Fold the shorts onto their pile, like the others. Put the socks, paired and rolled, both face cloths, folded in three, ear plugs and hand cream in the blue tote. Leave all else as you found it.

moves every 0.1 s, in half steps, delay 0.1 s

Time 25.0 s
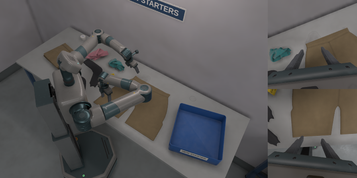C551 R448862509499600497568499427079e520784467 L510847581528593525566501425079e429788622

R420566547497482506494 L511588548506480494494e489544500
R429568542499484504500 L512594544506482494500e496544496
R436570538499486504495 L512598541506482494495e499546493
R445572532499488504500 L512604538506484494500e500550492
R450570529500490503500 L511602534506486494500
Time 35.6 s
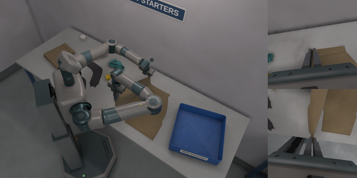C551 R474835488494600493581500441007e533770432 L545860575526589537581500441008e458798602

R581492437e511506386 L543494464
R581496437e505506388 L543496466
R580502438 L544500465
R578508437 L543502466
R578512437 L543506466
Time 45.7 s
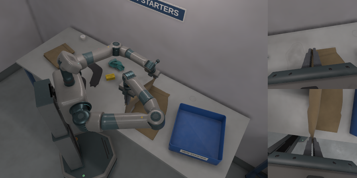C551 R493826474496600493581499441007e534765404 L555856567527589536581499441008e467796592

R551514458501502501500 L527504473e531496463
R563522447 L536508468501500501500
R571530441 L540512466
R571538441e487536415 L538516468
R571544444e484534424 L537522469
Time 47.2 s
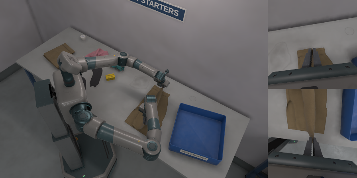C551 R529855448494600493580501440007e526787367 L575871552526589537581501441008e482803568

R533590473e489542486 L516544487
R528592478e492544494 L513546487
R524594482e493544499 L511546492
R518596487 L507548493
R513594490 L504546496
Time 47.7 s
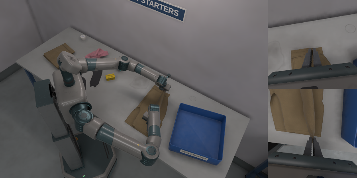C551 R536874442494600493580501440007e524794364 L579881549526589537581501441008e484807560

R506580494 L503538497
R501562496 L500528497
R499536499 L497516500
hold
R499504501 L496502501
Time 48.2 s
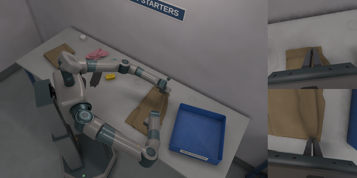C551 R538890441494600493580500440007e523802365 L580888548527589537581500441008e484811556

hold
hold
hold
R496476501 L497488503
R493452504 L496474504
R490420510500498500500 L494458508499502499500
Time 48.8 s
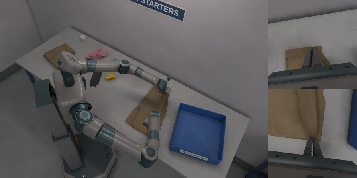C551 R538890441495600493580500440007e523802365 L580888548527589537581500441008e484812556

R484398513 L490446510e500472525
R476386518 L486442514e496470532
R469382522 L480440514e496470532
R462386527 L477442517e494472534
R456390529 L474442517
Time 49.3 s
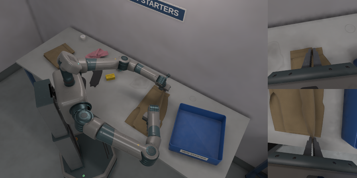C551 R535871443495600494581500441007e524794364 L578879550528589536580500440008e483807563

R450394535 L470446521
R443398539e520448537 L469446522
R437402545 L464450527
R432406548 L463452528
R429414550 L459456529
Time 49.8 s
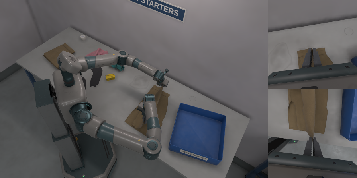C551 R525850450495600494581500441007e527783370 L573868554528589536580499440008e480801572

R423418553 L457458531
R419426557 L454462534
R415432559 L453466535
R412442562e518454592 L452470536
R409448564e516454599 L449474536e471484548
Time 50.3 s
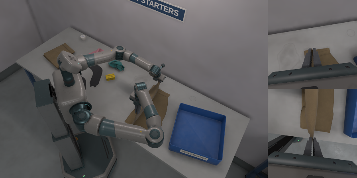C551 R510834461495600493581500441007e532774384 L565860560528589536580499440008e474798583

R405456566e512456606 L447478538e469486548
R405464566e508460608 L447480538
R418474556e503470595 L455486531
R436484543 L464490524
R460492525 L477494514
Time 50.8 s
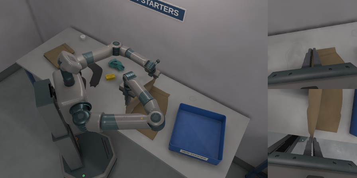C551 R492825474495600493581500441007e534764404 L555856568528589536580499440008e467795593

hold
hold
hold
hold
hold
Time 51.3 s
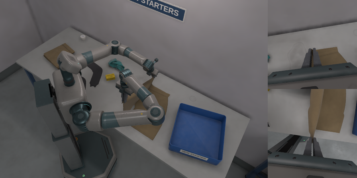C551 R488825478495600493581500441007e534763410 L552856569527589536580500440008e465795595

hold
hold
hold
hold
hold
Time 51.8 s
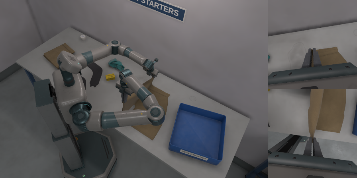C551 R488825478495600493581500441007e534763410 L552856570527589536580500440008e465795595

hold
hold
hold
R499510499 L500502497
R501526496 L501506496
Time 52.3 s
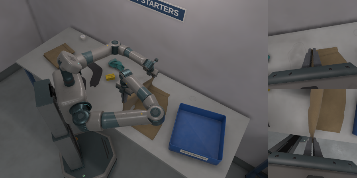C551 R488825478495600493581500441007e534763410 L552856570527589536580500440008e465795595

R507544493 L506512492
R514554489 L510514487
R524554482 L517514483
R533548473 L520512480
R541540465 L523510480
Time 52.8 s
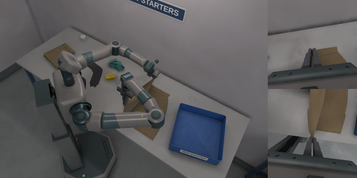C551 R490833477495600493581500441007e535770408 L554858568527589536580500440008e466796593

R544538462 L524510479
R546536464 L524512479
R544540465 L523514480
R543542466e492526449 L523516483
R541544468499500499500 L521516482
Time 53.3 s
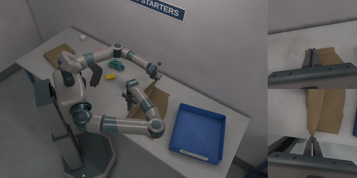C551 R499841470494600493581501441007e534777396 L559861564527589536580500440008e470798588

R541544468 L520518483
R540544469 L520518483
R531538475 L517516486
R523530480 L513512490
R511516489
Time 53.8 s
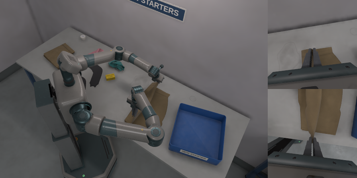C551 R508851463494600493581500441007e533783386 L564865561527589536580500440008e474800583

hold
hold
hold
hold
hold
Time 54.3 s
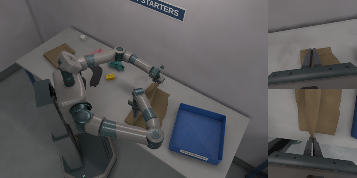C551 R509853462495600493581500441007e532784384 L565866560527589536580500440008e474801582

R506508494 L503502497
R516516487 L507506493
R526530480 L513512487
R534536475 L517516483
R537542472 L520520483
R538544468 L520522483
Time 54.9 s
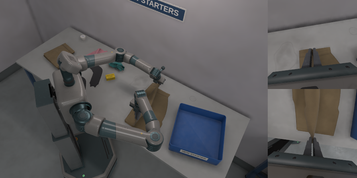C551 R513857459495600493581500441007e531787381 L567868559527589536580500440008e476802579

R537544469 L519522485
R537546469 L519522485
R537546472 L519524485
R538546471 L519524485
R537548472 L519526485
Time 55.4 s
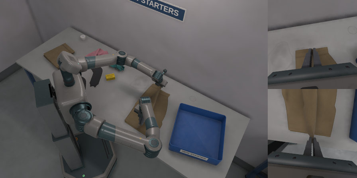C551 R521866453495600493581500441007e528792374 L571873555527589536580500440008e479805573

R537548472 L519526485
R536548471 L517526486e516508462
R536548471 L517528489
R534548472 L516528487
R533548473 L516530487
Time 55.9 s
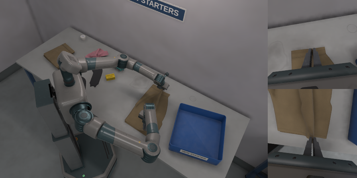C551 R529877447494600493581500441007e526796369 L576879552527589536580500440008e482807566

R534548475 L516530487
R533548476e494512491 L516530487
R528542478e496512496 L513524490
R520532483 L507520493
R511516489 L503510497
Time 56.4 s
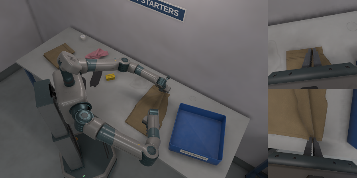C551 R536887442494600493581500441007e524799366 L579886549527589536580500440008e484810559

hold
hold
hold
R497500500500500500505 L497498500500500500510
L497498500500500500504
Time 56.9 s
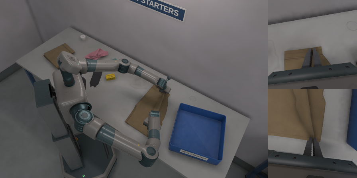C551 R538889441495600493581500441007e523800365 L580887549527589536580500440008e484811557

R500498500500500500520 L499498499500500500518
hold
R501496499500500500519 L500496500500500500535
L500496500
R500496497500500500509 L501496499500500500509
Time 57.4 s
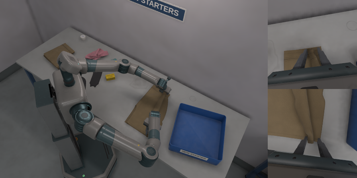C551 R538889440495600493581500441051e523800365 L580887548527589536580500440052e484811556

L500496497
R500496500
R500496500
hold
hold
hold
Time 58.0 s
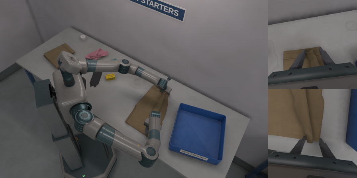C551 R539889440494600493581500441060e523800365 L581887548527589536580500440061e485810555

hold
hold
R497496503
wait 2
R500504500 L499502501
R503510497499500499497 L500508500499498499497
R509510492 L506508494497500497500
R514506486500500500497 L513506487496502493497
R520502483 L520500483494504491500
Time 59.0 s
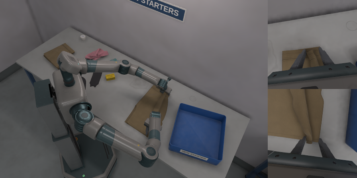C551 R540890439495600493581500441054e523800365 L582888548527589536580499440054e485811554

R523500480500500500497 L521496482493506490497
R524498482 L523494480493506490500
R526498480500500497497 L523494480493506490497
R527498482 L523496480493506490500
R527498479501500499496 L523494480492506489496
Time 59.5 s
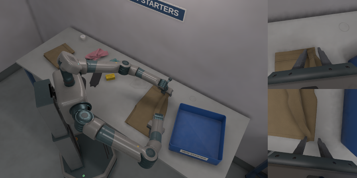C551 R545891435495600493581500441048e522800363 L587888544534589531578491438048e485812553

R527498479500500500500 L523494480492506489500
R527498479500500500497 L523494480492506489497
R526498480 L523494480493506490500
R524496482 L523496480493506490500
R520496486 L520496483494506491500
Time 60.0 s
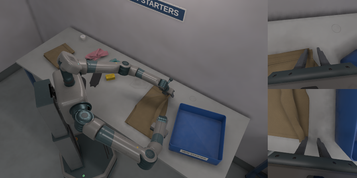C551 R551891431495600493581500441041e521799361 L592887539542588524574483435041e485813553

R514496489 L513496487496504493500
R509498494 L507496493
R503498497 L501496496499502496500
hold
hold
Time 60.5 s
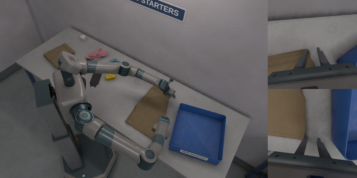C551 R554891429495600493581500441041e521799360 L595887537546586521572478434041e485813552

hold
hold
R496472501500502500500 L494482500501498501500e506484492
R494444503500506500506 L492464500501498504506
R494408506499510499500 L487440498503496506500
R491390506499514499508 L482428496504498507503
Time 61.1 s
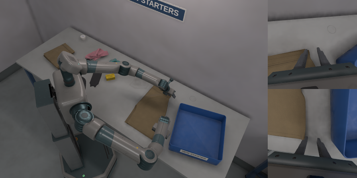C551 R554888429495600493580500440043e521798360 L595885537545586522572479434048e485812552

R490388507499520499500 L477422494506506509500
R490398510500528500500e504454499 L473424493508514511500
R487416513500536500500 L473432493507526513500
R489430514500540500503 L472440491507536513503
R487442515499544499500 L470444493507542513500
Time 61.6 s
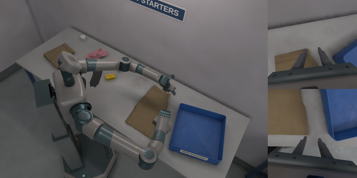C551 R552867430495600494570499428051e521788358 L591871536541588523569486429051e486804556

R486446517499544499500 L468446493506544511500
R486448520499546499500 L466448491506546511500
R487450521499546499500 L463450494506546511500e488468540
R487452524499546499500 L460452494504546513500e491462537
R486454525500544497503 L458452494506544514503e490462532
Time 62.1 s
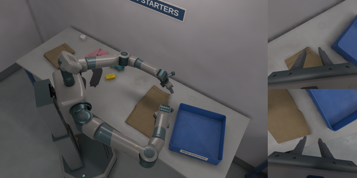C551 R550857434494600495544498410054e522784358 L585861534540591515545495411054e484798566

R484456527500544497500 L455452497506544514500e488472531
R486458528500544497500 L451454495507546513500e488472531
R486460531499546499500 L449456497506546511500
R486460534499546499503 L448458498506546511503
R484462535500546497500 L445458501506544511500
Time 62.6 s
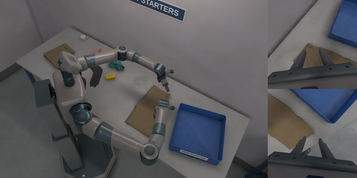C551 R548848439495600497514497401057e523781361 L577852533535593507515502401057e481791574

R483464537500544497500 L442458501504544513500
R483466537500544497500e513480527 L439460501506544514500
R483468539500544497500 L436462501507546513500
R483472542500546497500 L434466504507546513500
R483474545500546497504 L431468504506546511504
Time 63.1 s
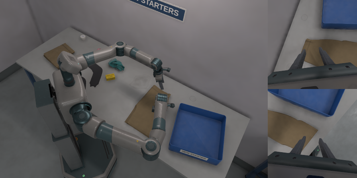C551 R545841446496600498482497402060e525777366 L566844533529596501483506402060e477785581

R481474547500546497500 L429468505504544513500
R481474549501544499500 L428468504504544513500
R481476549501544499500 L425470506507544513500
R480478551500544497500 L422474506507546513500
R481480552500546497500 L419476509507546513500
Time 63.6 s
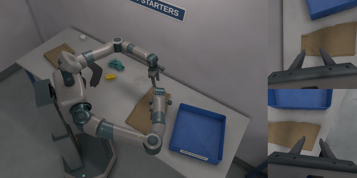C551 R542836456497600499452498412064e528774373 L552838533521598497453507412064e472782588

R480482554500546497503 L416478509506546514503
R480484556500546497500e515486552 L415480511506544514500e474484528
R478486558500544497500e514482557 L412482511507544513500e476482530
R480488559500544497500 L409484511507544513500
R478490561500544497503 L407488511507546513503
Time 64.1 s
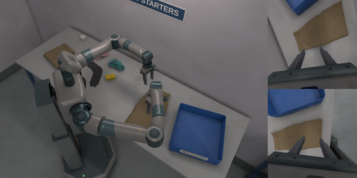C551 R538833466499600500426499432067e531771382 L536833535511599496427506432067e466778595

R477492562500546497500 L405490512504546513500
R477494562501544499500 L407492513504544513500
R480496554500538500500 L419494512504538510500
R486498542500528500500 L435496508504528510500
R490498524500518500500 L459496504503518506500
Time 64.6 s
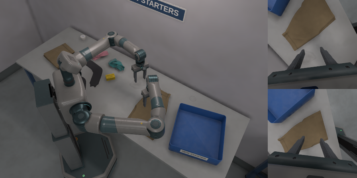C551 R535832479500600500409500458070e533769394 L517832538503600498409502458070e460777602

R494498511
hold
R497498500501500499500
hold
hold
